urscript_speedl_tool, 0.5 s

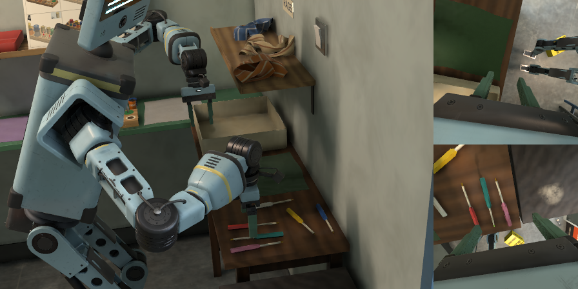R 18 895 1310, 1 100 0, 14 0 -99, 110. L -112 814 1786, 5 95 -31, -99 1 -14, 51. Base. Camera 994, -3 45 89, 100 8 0

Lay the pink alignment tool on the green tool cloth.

speedl(in_tool([-0.018, -0.004, 0.061, 0.00, 0.00, -0.07]), a=5) # right
rq_move(151) # right
speedl(in_tool([0.000, 0.000, 0.000, 0.00, 0.00, 0.00]), a=5) # left
rq_move(137) # left
set_base([0.000, 0.000, 0.000])
